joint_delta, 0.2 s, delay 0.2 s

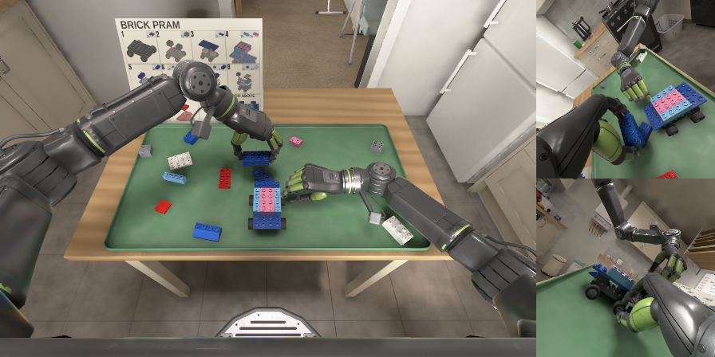R joints 30 36 -49 79 133 -59 -98, 425 -55 32, 0 70 -71, 1 71 70, 5, tips 15 33 124, 15 62 125, 6 44 74, -10 40 66, -21 39 60. L joints 67 28 -68 87 91 -68 -38, 488 28 127, 0 0 -100, -2 100 0, 57, tips 15 -9 124, 24 -82 125, 6 -82 125, -10 -41 56, -22 -41 51. Torso joints 456. Base. Head 0 55. Camera 95 -1 594, 57 0 -82, 0 -100 0

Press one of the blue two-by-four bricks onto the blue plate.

R500497498494497500499499t500501500i500498500m500500500r500500500l500500500 L454562478758406528698485t502464492i499518497m499519495r500498499l500500500 B500500500 E501500
